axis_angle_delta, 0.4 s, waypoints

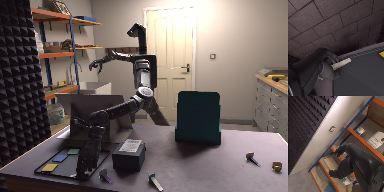R 425 -298 1204, 41 11 -91, 87 24 42, 57, tips 15 10 124, 24 83 126, 7 83 125, -10 40 67, -21 39 59. L 296 841 923, 19 -2 -98, -10 -99 0, 30, tips 15 -24 125, 24 -69 125, 6 -69 125, -10 -41 66, -21 -40 59. Base. Camera 75 1575 1414, -5 -97 -24, -100 6 -4

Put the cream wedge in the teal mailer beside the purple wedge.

right position: 0.0 0.0 0.0; gripper: 5.8; thumb: 0.0 0.0 0.0; index: 0.0 0.0 0.0; middle: 0.0 0.0 0.0; ring: 0.0 0.0 0.0; little: 0.0 0.0 -0.1
left position: -0.1 -0.2 -0.2; gripper: 1.2; thumb: 0.0 -1.0 0.0; index: 0.0 1.0 0.0; middle: 0.0 0.8 0.0; ring: 0.0 0.0 0.0; little: 0.0 0.0 -0.1
